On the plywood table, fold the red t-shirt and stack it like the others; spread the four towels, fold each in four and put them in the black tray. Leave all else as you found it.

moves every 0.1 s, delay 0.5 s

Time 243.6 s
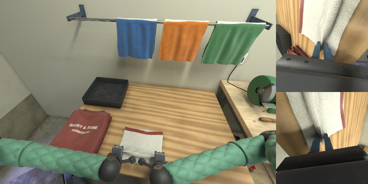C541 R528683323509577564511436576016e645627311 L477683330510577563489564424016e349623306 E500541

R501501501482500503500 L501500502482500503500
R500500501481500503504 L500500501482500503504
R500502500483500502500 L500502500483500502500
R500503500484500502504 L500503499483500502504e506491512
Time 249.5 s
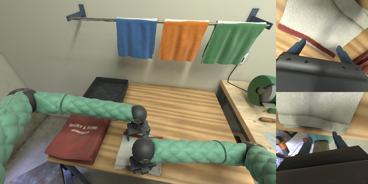C541 R504677304500600500599500513069e626645308 L503677347500600499401500486107e379597345 E500541

R499508499 L500507499500503500500
R500509499 L500507500
R500509500 L500507500
L500505499
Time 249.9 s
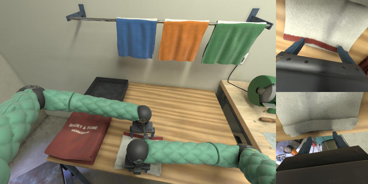C541 R500681305500600500599499486069e622651305 L507681350500600499401500513110e385596349 E500541

R500500499
hold
hold
hold
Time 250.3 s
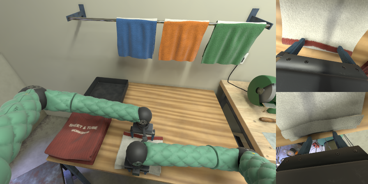C541 R500685305501600500599499485069e623652303 L507684350500600499401500515110e386598348 E500541

hold
R500501500
R500504501
R500505501
R500504501
R500503501
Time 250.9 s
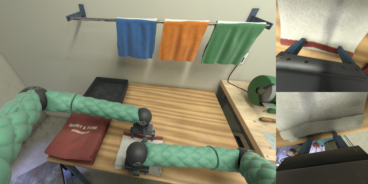C541 R500685305501600500599499485069e623652303 L507685350500600499401500514110e386598348 E500541

R500502500
R500501499
R500501499
hold
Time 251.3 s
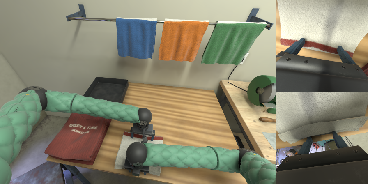C541 R500687306501600500599499485069e623652302 L507685350500600499401500514110e386598348 E500541

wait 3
L500499499
L500501499
L499503499
L499503499
L500501499
L500500499
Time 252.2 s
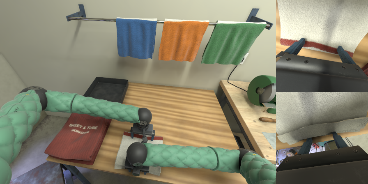C541 R500688306501600501599500485069e623652302 L507685350500600499401500514110e386598348 E500541

hold
hold
hold
hold
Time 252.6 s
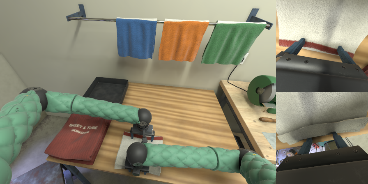C541 R500688306501600501599500485069e623652302 L507686350500600499401500514110e386599348 E500541

hold
hold
L500500499
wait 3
L500499500
L500499502
L501499503
L501499504
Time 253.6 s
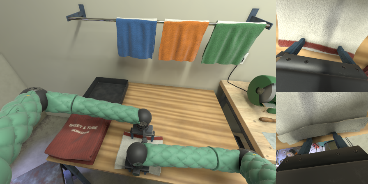C541 R500688306501600501599500485069e623652302 L507686350500600499401500514110e386599348 E500541

L501499504
L500499504
L500500504
L501500505
L501499505
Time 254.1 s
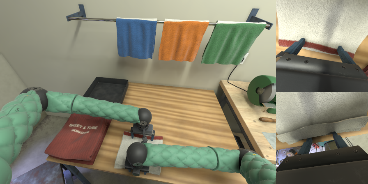C541 R500688306501600501599500485069e623652302 L507686351500600499401500514110e386599348 E500541

L501499504
L500499503
hold
hold
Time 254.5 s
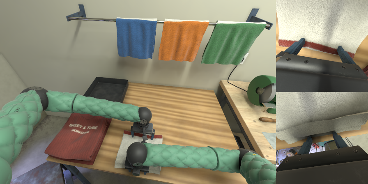C541 R500688306501600501599500485069e623652302 L508687354500600499401500515110e387599349 E500541

hold
hold
L500500499
hold
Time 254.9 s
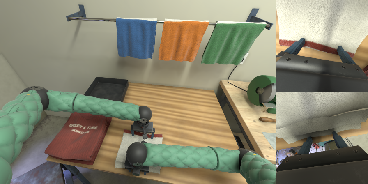C541 R500688306501600501599500485069e623652302 L508686355500600499401500515110e387599349 E500541

hold
L500500500
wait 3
R500494500500500500506
R500489500500500500511
R500488500
R500490501499500500517
R500492505
R501494508500500500507
R502495513
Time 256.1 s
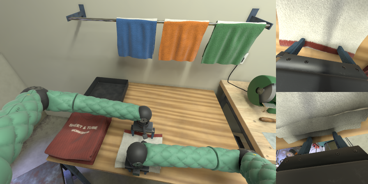C541 R500686306500600501599500485071e623652303 L508687355500600499401500515110e387599349 E500541

R503495517500500500508
R503496520
R503497518500500500507 L500500499
R502497515e503492507
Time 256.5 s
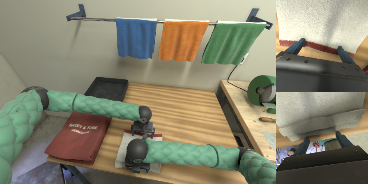C541 R501682309500600500599500485095e623651304 L508686355500600499401500514110e387599349 E500541

R502498511e503493506
R501502507e502496503
R500505504
R500509502
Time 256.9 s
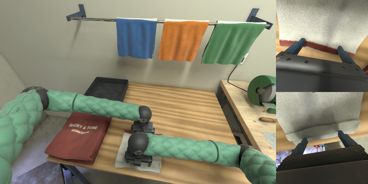C541 R502681316500600500599500485109e624648307 L508687355500600499401500514110e387599349 E500541

R500510500
R500507500
hold
hold
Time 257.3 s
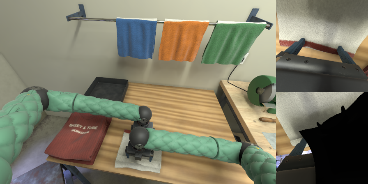C541 R502682320500600500599500485110e625647308 L508687355500600499401500514110e387599349 E500541

hold
hold
hold
hold
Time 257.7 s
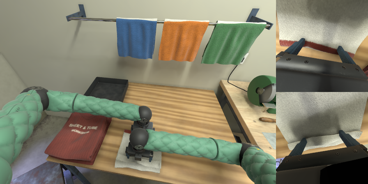C541 R502685321500600500599500485110e625647307 L508687355500600499401500514110e387599349 E500541

hold
hold
hold
R500500499
hold
R500499499
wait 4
R499500495
R498500491
R498500489
R498499488
R499499489
R499500489
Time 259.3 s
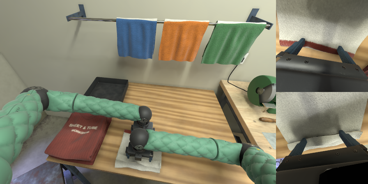C541 R502686320500600500599500485110e625648306 L508687355500600499401500514110e387599349 E500541

R499500489
R498500490
R498500490
R498500490
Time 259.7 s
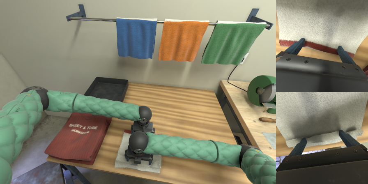C541 R502685316500600500599500485110e625649305 L508687355500600499401500514110e387599349 E500541

R499499490
R499499490
R498499491
R498499490
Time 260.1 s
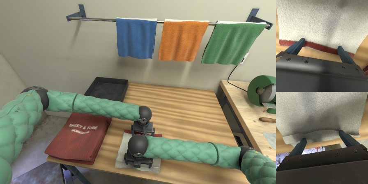C541 R501686312500600500599500485110e624650304 L508687355500600499401500514110e387599349 E500541

R499499490
R499498490
R499498492
R499497494e500498503
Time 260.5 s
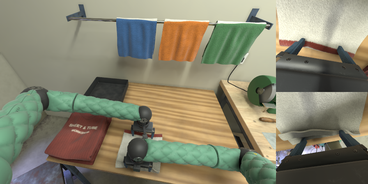C541 R500686308500600500599500485110e623652303 L508687355500600499401500514110e387599349 E500541

R499495497
R499493499
R499490500e500494509
R500488501e501489514 L500500499
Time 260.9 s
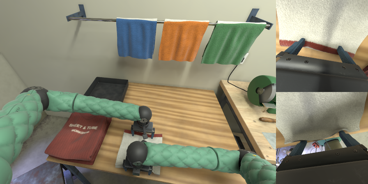C541 R500685305500600500599500485110e623653301 L508687355500600499401500514110e387599349 E500541

R500492501e501492510
Re501496504
hold
hold
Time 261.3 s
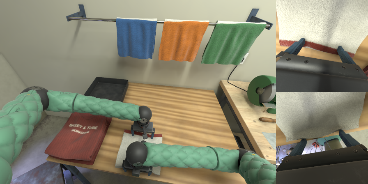C541 R500682304500600500599500485110e622652304 L508687355500600499401500514110e387599349 E500541

R500499499
hold
hold
hold
hold
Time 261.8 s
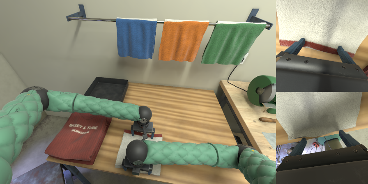C541 R500681305500600500599500485110e622650306 L508687355500600499401500514110e387599349 E500541

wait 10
R501496505501500500490 L500496499500500500495
R502493510501500500480 L500493499500500500490
R502493512500500500500 L500493499
R502496512500500500489 L500494498500500500490
R502499513 L500495498500500500485
R502502513500500500489 L501496498500500500481
R502505514 L501497498
R502506513500500500488 L501498498500500500485
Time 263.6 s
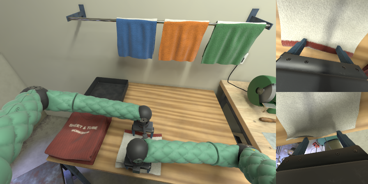C541 R501679308500600500599500485090e623648307 L508685355500600499401500514100e387598349 E500541

R502506510
R501506506 L500499498
R500506501
R499505498 L500500498
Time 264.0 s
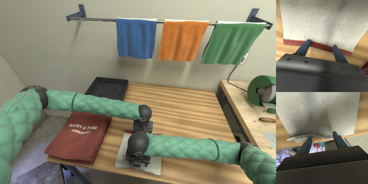C541 R501680314500600500599500485068e624647308 L508684354500600499401500514071e387597349 E500541

R499503495 L500501499
R499503493e500500501 L499502499
R498503489 L499503499
R498502488 L500504499
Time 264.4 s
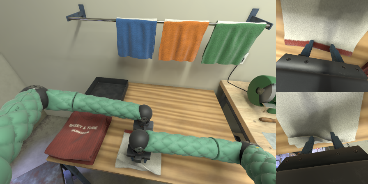C541 R502683318500600500599500485056e625646308 L508684354500600499401500514056e387598349 E500541

R498501491
hold
hold
hold
